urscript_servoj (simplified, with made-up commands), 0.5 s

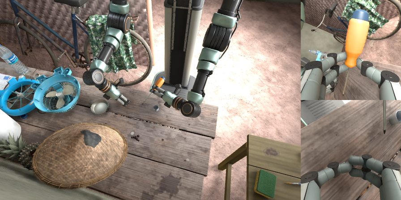R joints 11 6 73 32 -91 -60, 447 -181 715, -11 45 -89, 57 76 31, 0, tips 0 -7 129, 12 4 130, -12 4 130. L joints 22 -8 36 56 -97 -103, 363 -45 753, -45 -85 -28, -23 42 -88, 11, tips 0 15 144, 12 -14 146, -12 -11 146. Torso joints 746. Camera 857 131 1497, -49 -21 -85, -28 96 -7
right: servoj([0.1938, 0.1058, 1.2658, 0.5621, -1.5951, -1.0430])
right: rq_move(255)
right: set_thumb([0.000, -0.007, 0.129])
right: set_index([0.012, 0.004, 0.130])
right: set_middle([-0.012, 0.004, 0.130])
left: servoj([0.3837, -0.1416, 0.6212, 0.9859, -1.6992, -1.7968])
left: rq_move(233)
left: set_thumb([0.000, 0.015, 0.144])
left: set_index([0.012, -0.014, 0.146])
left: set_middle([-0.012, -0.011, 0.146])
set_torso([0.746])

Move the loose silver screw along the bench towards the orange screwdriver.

right: servoj([0.0688, -0.0104, 1.4816, 0.2086, -1.5063, -0.5292])
right: set_thumb([0.000, -0.006, 0.128])
right: set_middle([-0.012, 0.003, 0.130])
left: servoj([0.3856, -0.1415, 0.6184, 0.9859, -1.6985, -1.7968])
left: rq_move(255)
left: set_thumb([0.000, -0.008, 0.132])
left: set_index([0.012, 0.008, 0.136])
left: set_middle([-0.012, -0.001, 0.142])
